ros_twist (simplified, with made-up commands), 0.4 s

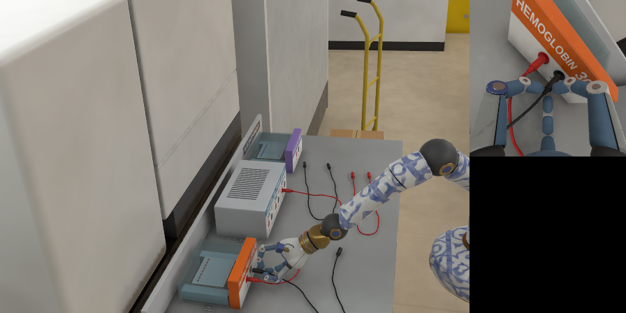R 693 316 42, 79 20 -59, 32 -94 12, 18, tips 0 -17 132, 14 8 132, -15 9 133. Base. Camera 325 1571 1109, 28 -84 -47, -96 -28 -7

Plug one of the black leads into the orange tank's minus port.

twist: {linear: {x: 0.002, y: 0.001, z: -0.001}, angular: {x: 0.00, y: 0.00, z: 0.00}}
gripper: {position: 0.007}
thumb: {thumb_x: 0.000, thumb_y: 0.013, thumb_z: 0.000}
index: {index_x: -0.012, index_y: -0.008, index_z: 0.001}
middle: {middle_x: 0.012, middle_y: -0.007, middle_z: -0.003}
cmd_vel: {linear: {x: 0.000, y: 0.000}, angular: {z: 0.000}}
